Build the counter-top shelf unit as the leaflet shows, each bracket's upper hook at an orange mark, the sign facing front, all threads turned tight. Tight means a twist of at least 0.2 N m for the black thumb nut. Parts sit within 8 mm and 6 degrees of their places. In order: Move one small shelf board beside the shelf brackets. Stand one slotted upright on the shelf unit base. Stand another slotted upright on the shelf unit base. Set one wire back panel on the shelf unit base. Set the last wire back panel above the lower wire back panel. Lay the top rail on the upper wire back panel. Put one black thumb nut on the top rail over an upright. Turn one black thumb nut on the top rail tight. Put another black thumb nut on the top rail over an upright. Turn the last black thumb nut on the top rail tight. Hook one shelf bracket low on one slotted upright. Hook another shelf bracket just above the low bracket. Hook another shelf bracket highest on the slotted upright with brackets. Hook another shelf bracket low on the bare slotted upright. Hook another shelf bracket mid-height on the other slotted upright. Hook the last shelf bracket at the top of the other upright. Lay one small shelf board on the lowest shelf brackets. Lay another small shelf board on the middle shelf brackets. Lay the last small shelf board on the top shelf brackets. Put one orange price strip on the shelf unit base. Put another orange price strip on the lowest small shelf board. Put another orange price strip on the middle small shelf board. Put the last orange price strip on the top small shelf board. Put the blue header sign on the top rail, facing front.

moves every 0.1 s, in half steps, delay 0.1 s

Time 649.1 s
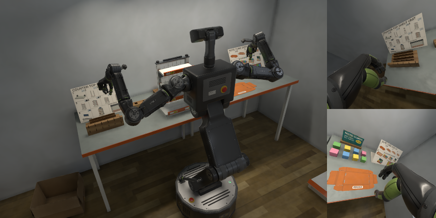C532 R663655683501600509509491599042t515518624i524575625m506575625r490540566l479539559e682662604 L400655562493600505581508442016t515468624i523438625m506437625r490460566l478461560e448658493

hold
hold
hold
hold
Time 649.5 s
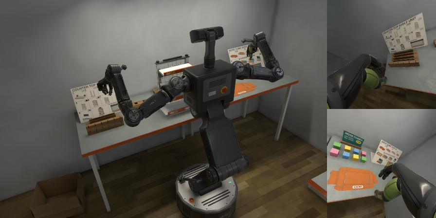C532 R664655682501600509509491599042t515518624i524575625m506575625r490540566l479539559e682662604 L400655562493600505581509442016t515468624i523438625m506437625r490460566l478461560e448658492

hold
hold
hold
R500502500 L500502500
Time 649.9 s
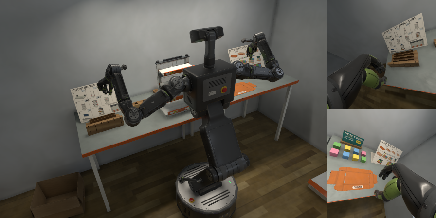C532 R663655682501600509509491599042t515518624i524575625m506575625r490540566l479539559e682662604 L400655562493600505581509442016t515468624i523438625m506437625r490460566l478461560e448658493

R499512502e500512500 L499510502e500512500
R499522502e499524502 L499522502e500524500
R500532500e499534502 L499532502e499534502
R500538500e501538498 L500540500e502538499
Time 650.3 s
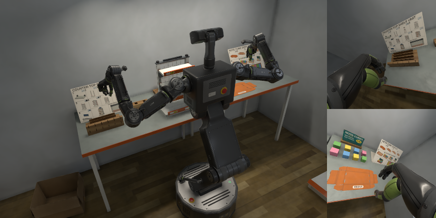C532 R663659682501600509509491599042t515518624i524575625m506575625r490540566l479539559e682667604 L400659562493600505581509442016t515468624i523438625m506437625r490460566l478461560e448662493

R499548502e500544494 L500550500e505544495
R499546502e501542496 L499546502e503540497
R499542502e501542498 L499540502e500540500
R499540502e500542500 L499540502e500542500
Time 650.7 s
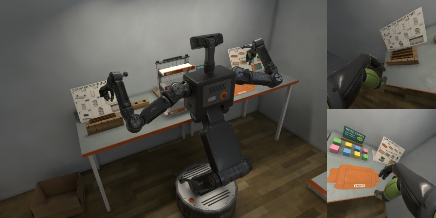C532 R664668682501600509509491599042t515518624i524575625m506575625r490540566l479539559e682676603 L400668562493600505581509442016t515468624i523438625m506437625r490460566l478461560e449671492

R499538502e500540500 L498538501e499540502
R499536502e500538500 L499536502e498538501
R499538502e500538500 L499538502e500538500
R499538502e500538500 L499538502e500538500
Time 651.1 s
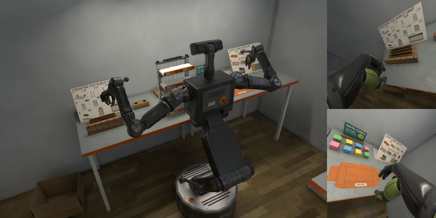C532 R664677682501600509509491599042t515518624i524575625m506575625r490540566l479539559e682684603 L401677562493600505581509442016t515468624i523438625m506437625r490460566l478461560e449680492

R499536502e500538500 L499536502e500538500
R498536501e500538500 L499536502e499538502
R498536501e500536500 L499536502e500536500
R499534502e500536500 L498536501e500536500
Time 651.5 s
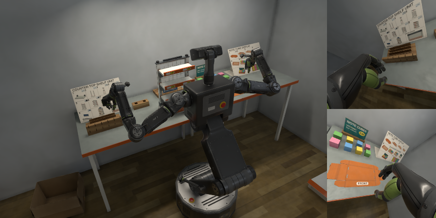C532 R663685682501600509509491599042t515518624i524575625m506575625r490540566l479539559e682693603 L401685562493600505581509442016t515468624i523438625m506437625r490460566l478461560e449688492

R499534502e499536502 L498534501e500534500
R499536502e500536500 L499536502e500536500
R499536502e500536500 L499536504e498536499
R499538502e500538500 L499538504e500538500
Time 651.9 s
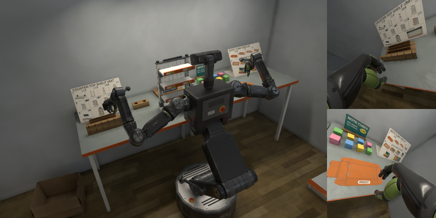C532 R664694682501600509509491599042t515518624i524575625m506575625r490540566l479539559e682701603 L400694562493600505581509442016t515468624i523438625m506437625r490460566l478461560e449696492

R499536502e500538500 L499536502e500538500
R499536502e500538500 L499536502e500538500
R499538502e500538500 L499538502e500538500
R498538501e500538500 L499538502e500540500
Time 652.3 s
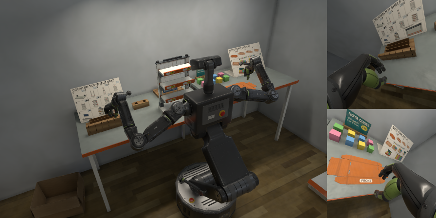C532 R664702682501600509509491599042t515518624i524575625m506575625r490540566l479539559e682709603 L400702562493600505581509442016t515468624i523438625m506437625r490460566l478461560e449704492

R498532501e501536504 L499532502e498538501
R499522502e500530508 L498522501e495532505
R499512502e500518506 L498512501e497518503
hold
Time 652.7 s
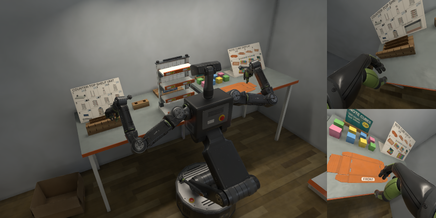C532 R664707682501600509509491599042t515518624i524575625m506575625r490540566l479539559e682715604 L400707562493600505581509442016t515468624i523438625m506437625r490460566l478461560e448711493

hold
hold
R499502502
hold
Rt500499500i500502500
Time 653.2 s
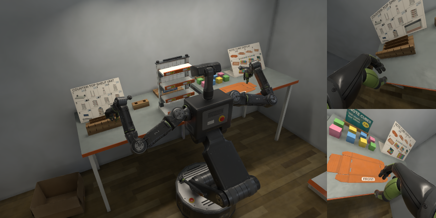C532 R663708682501600509509491599042t515518624i524575625m506575625r490540566l479539559e682715604 L400708562493600505581509442016t515468624i523438625m506437625r490460566l478461560e448711493

Rt500493501i500509502m500505501r500499505l500499501
Rt500482502i499516502m500515502r499502527l501497514
Rt500474500i498525500m499525501r497527551l499509538
Rt501477497i497522497m498525499r496560550l493541547
Rm498517498r498561529l491562531
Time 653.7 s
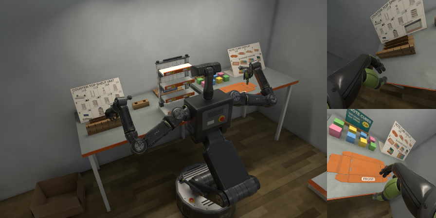C532 R663708682501600509509491599082t515498625i523596627m506594627r489550606l479539586e682715604 L400708562493600505581509442016t515468624i523438625m506437625r490460566l478461560e448711493

Rr500537507l494553508
Rr501516498
Rt500499500r500508498l501512494
hold
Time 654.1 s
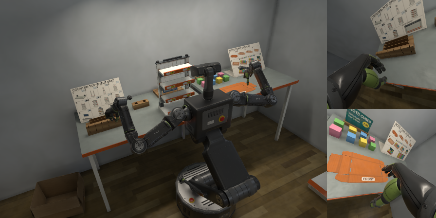C532 R664708682501600509509491599096t515488623i521606624m504606625r487604622l472599605e682715604 L400708562493600505581509442016t515468624i523438625m506437625r490460566l478461560e448711493

Rl500505497
R495500505t500513502i500494501m500492500r500492500l500493504
R475502510499496504500t500518501i500488501m500488500r500487500l500490505
R448506515497494510500t500516501i500486501m500488500r500487500l500489505
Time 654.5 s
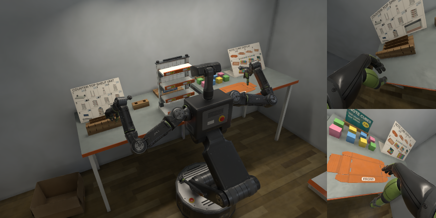C532 R663708682500600509509491599093t515494624i521602625m504602625r487602621l473598606e682714605 L400708562493600505581509442016t515468624i523438625m506437625r490460566l478461560e448711493

R424508523496490514500t500512500i500488500m500488500r500488500l500488502
R409510530498488516500t500514500i500488500m500488500r500487500l500488501
R401510530497488518500t500514500i500488500m500488500r500487500l500488500
R399510529497488518500t500513500i500488500m500488500r500488500l500489500
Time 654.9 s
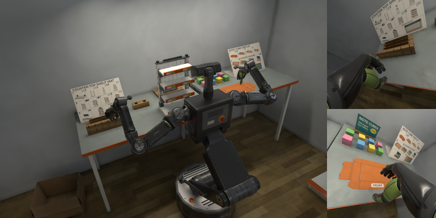C532 R645710687490599506502494600059t515512624i521585625m504586625r487585621l473582609e683709609 L400708562493600505581509442016t515468624i523438625m506437625r490460566l478461560e448711493

R401510532497488518500t500510500i500488500m500488500r500488500l500488500
R401512532497488518500t500508500i500488500m500488500r500488500l500495500
R401512532497486518500t500507500i500489500m500488500r500490500l500495500
R399512531497486520500t500502500i500498500m500499500r500496500l500499500
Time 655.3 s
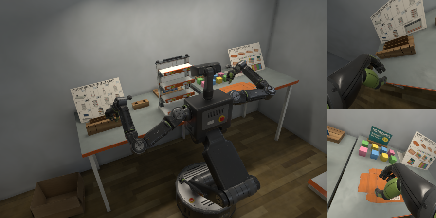C532 R620712694475597501492497600029t515525624i521569626m504570625r487569621l473571609e681699617 L400708562493600505581509442016t515468624i523438625m506437625r490460566l478461560e448711492

R399510531497488520500t500507498i500496499m500499499r500497500l500497500
R401510532497488518500t500501500i500498500m500499500
R401512532497488518500t500504499i500495499m500496500
R401512532497488520500t501506499i500495499m500496500e464448550
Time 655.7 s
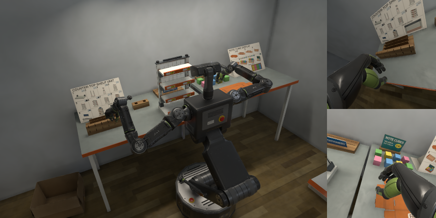C532 R598715700463593495483498598022t515529624i521565625m504567625r487566621l472568609e676689628 L400708562493600505581509442016t515468624i523438625m506437625r490460566l478461560e448711492

R401512532497488518500t500500501i500499500m500501500
R402508534497488518500t500503500i500499500m500500499
R401512532497488518500t499495501i500503501m500499500
R400512534499488520500
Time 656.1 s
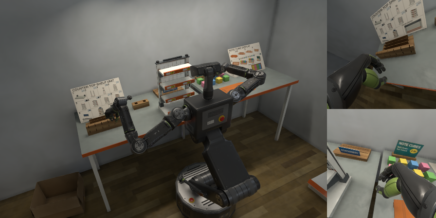C532 R576717706452587488474499596018t515532624i521563625m504566624r487566621l472568609e665679640 L400708562493600505581509442016t515468624i523438625m506437625r490460566l478461560e448711492

R400512534499488520500m500499501
R400510534497488518500t500499500
R402510536498490516500
R402512540498492514500e420500551
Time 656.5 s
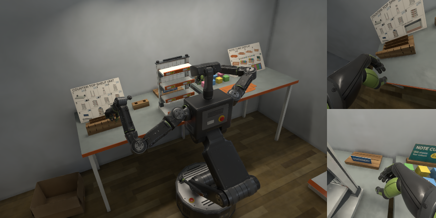C532 R556719711444581482466497594022t515528624i521565625m504566625r487566621l472568609e651678652 L400708562493600505581509442016t515468624i523438625m506437625r490460566l478461560e448711492

R405512547499494510500
R406510552500496506500
R409510555
R410510553
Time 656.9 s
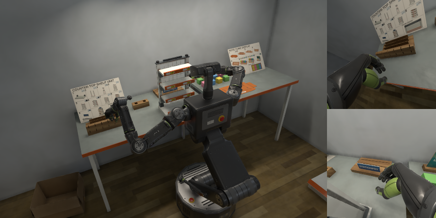C532 R535722721440577478462497592022t515528624i521565625m504566625r487566621l472568609e630681662 L400708562493600505581509442016t515468624i523438625m506437625r490460566l478461560e448711492

R406510550
R404510543
R405510537
R411510532
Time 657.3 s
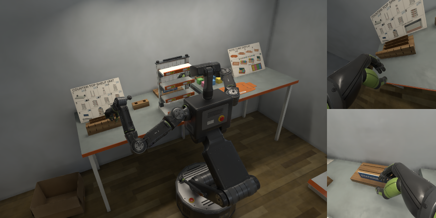C532 R511725731439576478462497592022t515528624i521565625m504566625r487566621l472568609e605687666 L400708562493600505581509442016t515468624i523438625m506437625r490460566l478461560e448711492

R427508524
R450504518
R477500510 L504496499
hold
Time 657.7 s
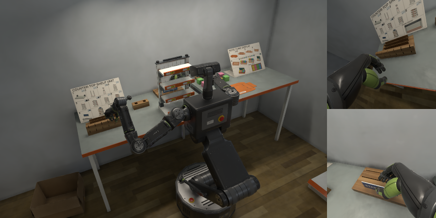C532 R500727735439576478462497592022t515528624i521565625m504566625r487566621l472568609e586692664 L400708562493600505581508442016t515468624i523438625m506437625r490460566l478461560e448711492

R504498501502500501500
hold
hold
R502500501
